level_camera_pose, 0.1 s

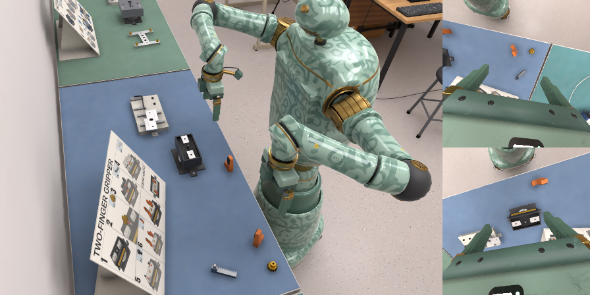R 17 810 994, 0 100 0, 30 0 -95, 110. L 186 764 594, 0 100 0, 30 0 -95, 110. Base. Camera 1040, 5 71 70, 100 -7 0
R504703498500600500530500405110 L547691399500600500530500405110 B500500500

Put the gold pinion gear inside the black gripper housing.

L547691398 B526464566
